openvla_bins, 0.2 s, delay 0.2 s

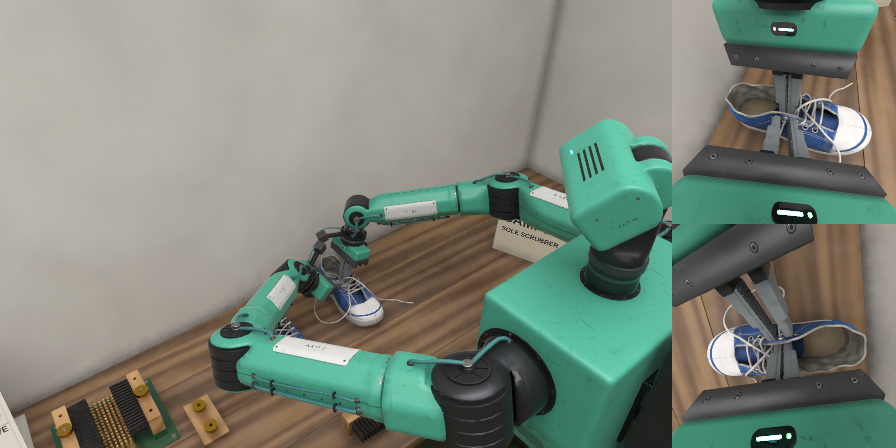R 22 149 1490, -16 87 47, -56 -47 68, 2. L -5 157 1470, 51 13 85, 65 58 -49, 12. Base. Camera 1073, -3 -81 -59

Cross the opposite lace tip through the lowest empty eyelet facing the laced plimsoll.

130 128 129 139 142 115 0 105 130 120 122 148 129 28 128 128 128
